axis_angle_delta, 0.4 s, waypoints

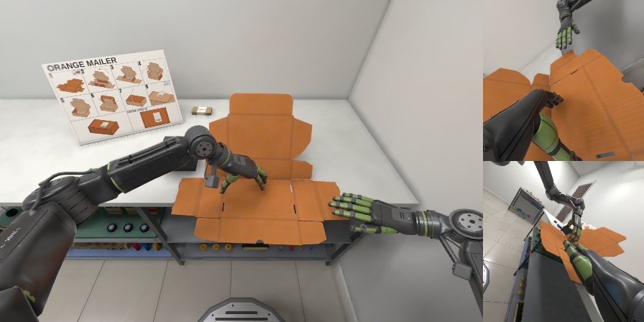R 340 -324 797, 16 43 -89, 33 82 46, 30, tips 55 104 74, 27 144 96, 5 153 102, -18 145 97, -40 123 85. L 453 -9 835, 1 0 -100, -16 99 0, 96, tips 15 20 119, 21 -105 124, 4 -106 125, -12 -106 122, -28 -105 101. Base. Head 0 47. Camera 101 -2 1337, 68 0 -73, 0 -100 0

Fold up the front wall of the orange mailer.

right position: -9.4 1.6 -1.7; rotation: 0.18 -0.04 0.98 5.2; gripper: 3.0; thumb: 0.0 0.0 0.0; index: 0.0 0.0 -0.1; middle: 0.0 0.0 0.0; ring: 0.0 0.0 0.1; little: 0.0 0.0 0.0
left position: -0.1 -0.1 -0.7; rotation: -0.24 0.11 -0.96 0.8; thumb: 0.0 -0.8 0.5; index: 0.0 0.2 0.0; middle: 0.0 0.3 0.1; ring: 0.0 0.1 0.0; little: 0.0 0.2 0.1
